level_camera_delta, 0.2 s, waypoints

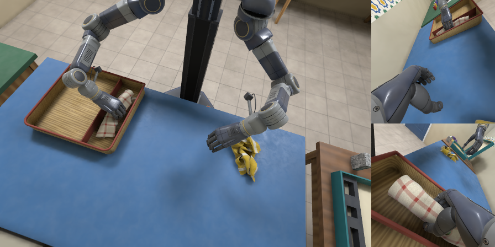R -267 789 445, 0 100 -1, 96 0 -29, 43, tips 18 14 125, 20 73 125, 3 71 126, -12 70 122, -28 67 110. L 198 665 261, 0 100 1, 98 0 20, 60, tips 14 -9 125, 21 -84 125, 4 -84 126, -13 -85 122, -27 -87 109. Base. Camera 817, 8 89 44, 100 -9 0

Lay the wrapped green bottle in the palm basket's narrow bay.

R500500500501501500485t500541488i501479494m501488496r500494498l500500500 L500500500500500500499t500500500i500500500m500500500r500500500l499500500 B500500500
